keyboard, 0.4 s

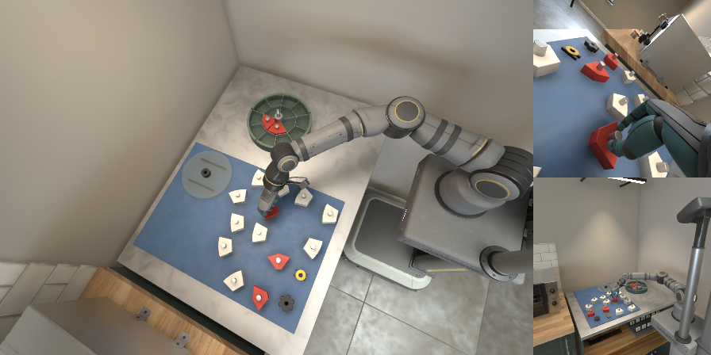R -75 803 202, 0 100 0, -63 0 -78, 9, tips 13 25 105, 13 56 105, 5 36 62. Base. Camera 855, -10 93 36, 99 10 0

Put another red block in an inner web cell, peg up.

> x9 thumb 0 4 0 index 1 -4 0
